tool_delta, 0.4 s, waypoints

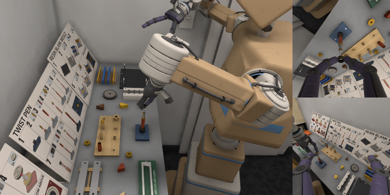R 70 402 961, -71 45 -55, -63 -4 78, 126, tips 0 -74 146, 0 74 147. L 38 614 721, -25 94 22, -66 0 -75, 12, tips 0 14 146, 0 -15 146. Base. Camera 784, 5 62 78, 100 -7 0

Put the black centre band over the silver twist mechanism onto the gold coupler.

R500500500500500500500 L504499508500501500488t500495498i500506498 B500500500
